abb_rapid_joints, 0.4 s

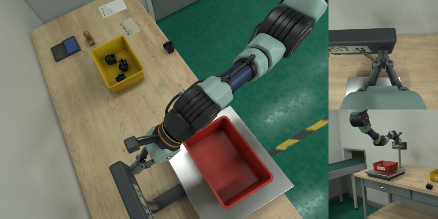R joints -15 50 53 -13 -55 17, 756 158 1160, 76 2 -65, 2 -100 0, 0. Torso joints 432. Base. Camera 677 310 1707, -10 -43 -90, -87 47 -13
MoveAbsJ [-15.0,50.3,53.3,-12.8,-55.2,16.6], vmax, fine, tool0;
g_MoveTo 0.0;
Set_torso [432.2];
Set_base [0.0,0.0,0.0];

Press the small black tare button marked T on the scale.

MoveAbsJ [-15.4,45.9,61.7,-12.6,-59.3,16.0], vmax, fine, tool0;
Set_base [0.1,0.0,0.0];
